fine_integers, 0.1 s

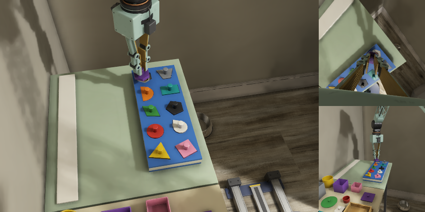R 562 -640 882, 1 2 -100, -76 -65 -1, 16. Camera 639 133 1644, -11 -61 -79, -98 19 0
56213,-63954,88210,-28395,13031,37,1596

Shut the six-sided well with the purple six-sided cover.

55445,-65431,86708,-28648,12827,-24,1149
